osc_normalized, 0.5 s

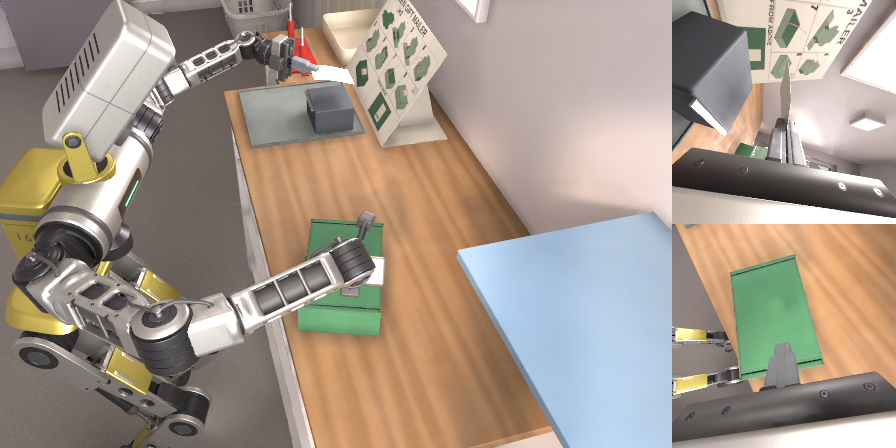R 547 -94 950, 0 57 -82, 100 1 0, 0. L 395 604 969, 93 -36 -10, 12 4 99, 0. Base. Camera 567 -842 1817, -5 71 -70, 100 9 2

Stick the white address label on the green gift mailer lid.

[0.000, 0.000, 0.000, 0.000, 0.000, 0.000, 1.00, 0.062, -0.269, -0.005, 0.001, 0.002, -0.030, 1.00, 0.000, 0.000, 0.000]
